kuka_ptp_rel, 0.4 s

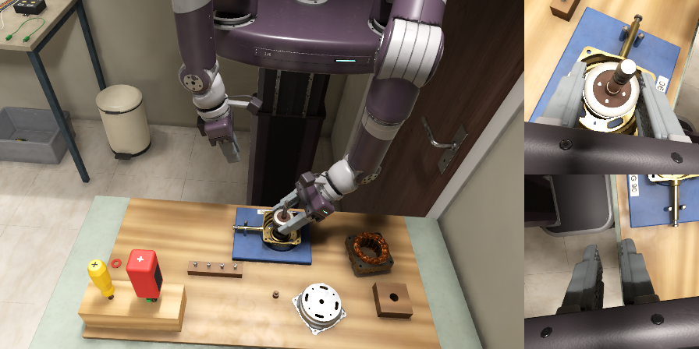R joints 11 6 79 99 89 17 -14, 248 -160 197, -2 30 -95, 100 6 0, 22. L joints -16 68 39 85 128 51 -14, 354 -35 93, 16 -68 -71, -97 -23 0, 49. Torso joints 971. Base. Camera 867 -122 800, -68 4 -73, -2 100 7

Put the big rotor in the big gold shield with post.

L: PTP_REL {A1 -0.01, A2 2.07, A3 -0.35, A4 -1.92, A5 -0.12, A6 -0.12, A7 0.21}
L: GRIP(38.6)
